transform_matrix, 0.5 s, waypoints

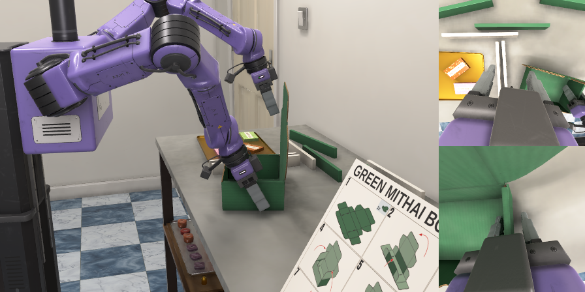R 520 -123 26, 47 -1 -88, -2 -100 0, 40. L 596 185 199, 34 -1 -94, -4 -100 -1, 70. Base. Camera 347 -1395 539, 5 96 -27, 100 -6 -3
right matrix: 0.885 -0.017 0.466 0.520 -0.014 -1.000 -0.009 -0.123 0.466 0.001 -0.885 0.026; gripper: 0.040
left matrix: 0.939 -0.041 0.341 0.596 -0.040 -0.999 -0.009 0.185 0.341 -0.005 -0.940 0.199; gripper: 0.070
base: 0.000 0.000 0.000

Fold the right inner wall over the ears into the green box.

right matrix: 0.883 -0.009 0.470 0.519 -0.008 -1.000 -0.004 -0.124 0.470 0.000 -0.883 0.070
left matrix: 0.909 -0.267 0.321 0.603 -0.255 -0.964 -0.078 0.227 0.331 -0.011 -0.944 0.192; gripper: 0.073
